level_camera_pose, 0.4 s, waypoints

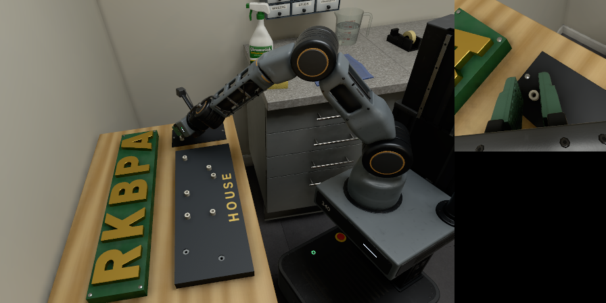R -213 616 850, -64 59 50, 62 0 79, 22. Base. Camera 1523, -6 65 75, 100 9 0
R447654462436559550562500579022 B500500500

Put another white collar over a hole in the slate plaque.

R446655463437558551563500578022
